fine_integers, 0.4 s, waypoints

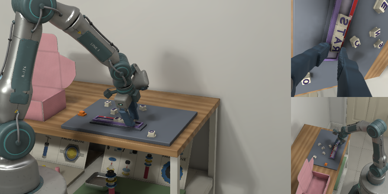R 422 -307 51, 39 -10 -91, 89 -20 41, 25. Base. Camera -1210 -671 739, 92 18 -34, 18 -98 -2
42242,-30661,5086,21826,17346,3591,2463,0,0,0

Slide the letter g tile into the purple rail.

44528,-30700,7714,20716,19007,3796,2763,60,24,2
